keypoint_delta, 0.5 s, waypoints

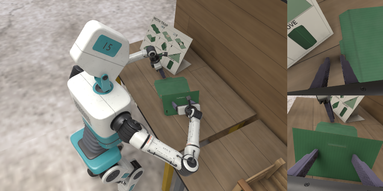R 238 1202 973, -14 57 81, 99 0 17, 100. L 141 1268 1300, 37 93 7, 17 0 -98, 30. Base. Camera 1284, -1 76 65, 100 1 0

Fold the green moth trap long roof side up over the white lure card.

R500500500500500500500501500 L501498491501499488499503497 B500500500
